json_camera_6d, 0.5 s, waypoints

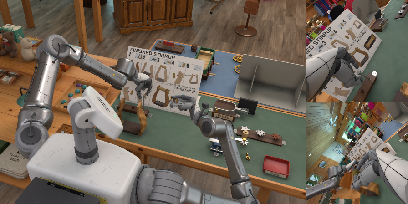R 79 -10 1452, -94 -24 25, 33 -44 83, 9, tips 17 34 122, 18 70 124, 7 48 68, -11 47 60. L -46 -37 1719, -3 78 63, -73 41 -54, 17, tips 15 -27 134, 17 -73 135, 7 -47 80, -11 -43 71. Base. Camera 1183, 3 -78 -63
{"right": {"position": [0.079, -0.010, 1.452], "rotation": [0.090, -0.865, -0.493, 0.332, -0.441, 0.834], "gripper": 0.009, "thumb": [0.017, 0.034, 0.122], "index": [0.018, 0.070, 0.124], "middle": [0.007, 0.048, 0.068], "ring": [-0.011, 0.047, 0.060]}, "left": {"position": [-0.046, -0.037, 1.719], "rotation": [0.682, 0.476, -0.555, -0.731, 0.415, -0.542], "gripper": 0.017, "thumb": [0.015, -0.027, 0.134], "index": [0.017, -0.073, 0.135], "middle": [0.007, -0.047, 0.080], "ring": [-0.011, -0.043, 0.071]}, "base": [0.000, 0.000, 0.000]}

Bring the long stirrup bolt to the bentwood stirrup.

{"right": {"position": [0.079, -0.010, 1.452], "rotation": [0.090, -0.866, -0.493, 0.332, -0.440, 0.834], "gripper": 0.000, "thumb": [0.016, 0.044, 0.120], "index": [0.020, 0.058, 0.119], "middle": [0.007, 0.048, 0.068], "ring": [-0.011, 0.047, 0.060]}, "left": {"position": [-0.047, -0.037, 1.719], "rotation": [0.682, 0.475, -0.556, -0.731, 0.415, -0.542], "gripper": 0.008, "thumb": [0.016, -0.033, 0.134], "index": [0.017, -0.067, 0.135], "middle": [0.007, -0.047, 0.081], "ring": [-0.011, -0.043, 0.072]}, "base": [0.000, 0.000, 0.000]}
